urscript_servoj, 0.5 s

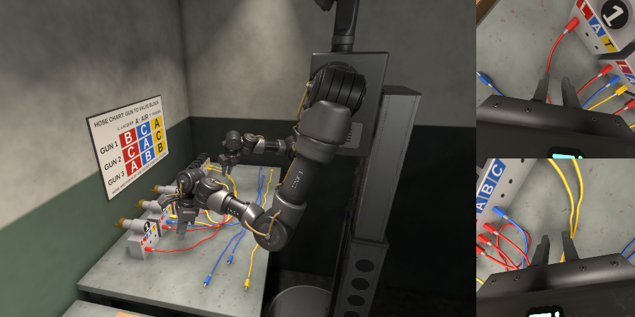R joints 14 11 -24 99 2 -97 56, 520 -233 928, 26 -17 -95, -57 -82 -1, 25. L joints 13 9 -15 98 -5 -98 58, 522 263 928, 22 18 -96, 62 -78 0, 25. Torso joints 937. Base. Camera 118 874 1512, 27 -88 -39, -96 -28 -2
servoj([0.2390, 0.1908, -0.4119, 1.7207, 0.0347, -1.6884, 0.9695]) # right
rq_move(198) # right
servoj([0.2291, 0.1624, -0.2615, 1.7038, -0.0909, -1.7124, 1.0048]) # left
rq_move(198) # left
set_torso([0.937])
set_base([0.000, 0.000, 0.0000])

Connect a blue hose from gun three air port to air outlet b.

servoj([0.0200, 0.4089, -0.4343, 1.9712, 0.2397, -1.8368, 1.4076]) # right
servoj([0.0336, 0.3102, -0.2670, 1.9124, 0.0210, -1.8364, 1.4430]) # left
set_base([0.000, 0.000, -0.0002])
